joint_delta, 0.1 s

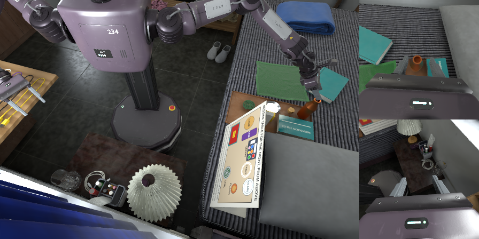R joints 72 131 -80 138 -42 35 -124, 307 -324 356, 40 58 -71, 82 -57 0, 70. L joints 61 115 -114 62 -6 9 -49, 115 926 258, 29 64 -71, 93 -38 4, 57. Torso joints 508. Base. Camera 717 295 973, -51 -3 -86, -4 100 -1

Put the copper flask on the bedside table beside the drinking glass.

R499499497499501499498500 L533464486468465433520500 T501 B500500500
